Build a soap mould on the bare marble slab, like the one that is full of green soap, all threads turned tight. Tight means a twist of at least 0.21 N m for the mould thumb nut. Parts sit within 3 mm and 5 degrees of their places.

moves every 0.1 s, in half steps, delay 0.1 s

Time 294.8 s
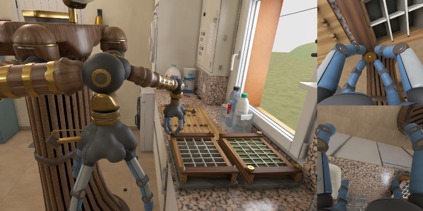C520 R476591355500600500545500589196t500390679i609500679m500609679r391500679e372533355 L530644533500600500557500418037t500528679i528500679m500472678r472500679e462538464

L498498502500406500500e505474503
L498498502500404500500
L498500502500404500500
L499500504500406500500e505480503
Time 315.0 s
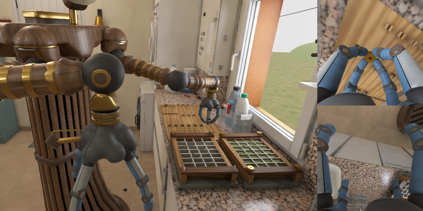C520 R476591355500600500545500589196t500390679i609500679m500609679r391500679e372534355 L595648583501600501487501401022t500521678i521500678m500479679r479500678e526558506

L490468410498422500500e455472445
L489470408500424500500e453472447
L487470407500424500500e454476453
L490470402498426500500e453480455
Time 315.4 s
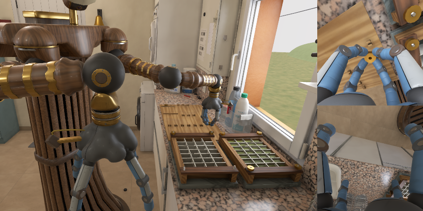C520 R476591355500600500545500589196t500390679i609500679m500609679r391500679e372533355 L592641562500600500545500411022t500521678i521500678m500479679r479500678e515552494

L493476397498434500500e454484459
L496484392500444502500e452490460
L501486387500462500500e456494467
L504490384498480500500e458500471
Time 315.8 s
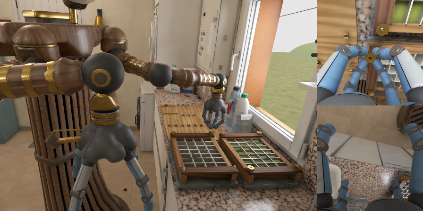C520 R476591355500600500545500589196t500390679i609500679m500609679r391500679e372534355 L590636539500600501582500443022t500521678i521500678m500479679r479500678e504548484

L506490384498492500500e466496477
L505496386498496500500e466504479
L508492383498496498500e474498483
L506494384e476500487
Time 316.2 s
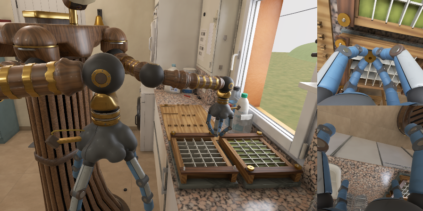C520 R476591355500600500545500589196t500390679i609500679m500609679r391500679e372533355 L591634513500600500588500452022t500521678i521500678m500479679r479500678e495547477

L506492384e481504490
L505494386500500500500e488506494
L507496386e500508500
L506496384498498500500e507508505
